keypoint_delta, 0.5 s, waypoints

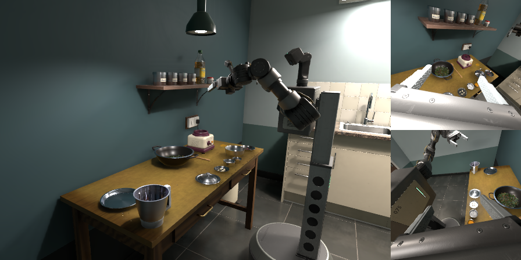R 384 33 1730, -21 49 -84, -97 2 25, 110. L 128 61 1181, -32 34 89, 95 3 33, 110. Camera 612, 0 22 98, 100 -2 0

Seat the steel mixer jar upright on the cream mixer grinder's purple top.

R500499500 L458549486409500494473518433
